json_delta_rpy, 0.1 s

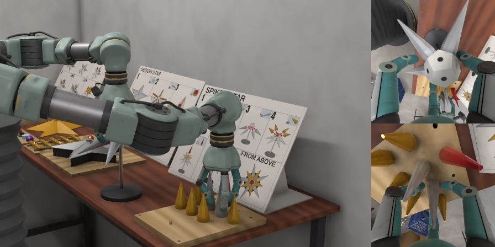R 578 -404 38, 0 0 -100, 38 -92 0, 39, tips 0 -28 146, 24 14 147, -24 14 147. L 500 -92 159, 0 0 -100, 84 54 0, 81, tips 0 60 146, 36 -21 146, -38 -22 146. Base. Camera -465 -1342 595, 68 69 -25, 72 -70 0

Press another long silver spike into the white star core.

{"right": {"grip": 0.21}, "left": {"grip": 0.53, "index": {"index_x": -1.1, "index_y": 0.4, "index_z": 0.0}, "middle": {"middle_x": 1.1, "middle_y": 0.6, "middle_z": 0.0}}}
